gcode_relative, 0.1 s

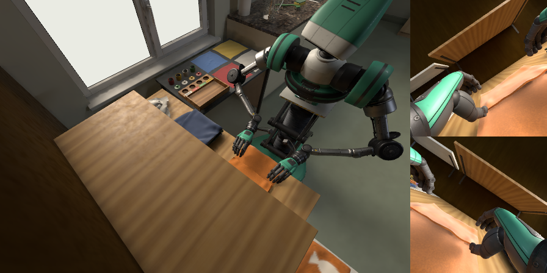R 513 -89 52, 74 18 -65, 65 8 76, 43, tips 15 17 124, 21 76 125, 4 76 125, -12 76 122, -27 79 109. L 519 103 52, 74 -18 -65, -65 10 -76, 43, tips 15 -18 124, 21 -76 125, 4 -76 125, -13 -76 121, -28 -79 109. Base. Camera 990 156 949, -39 -43 -81, -68 73 -6

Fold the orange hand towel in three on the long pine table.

T1 G91 G1 X-7.4 Y0.1 Z2.3 A-0.2 B-0.3 C0.0 S43.4
T2 G91 G1 X-7.8 Y-0.1 Z2.5 A0.2 B-0.4 C0.0 S42.8
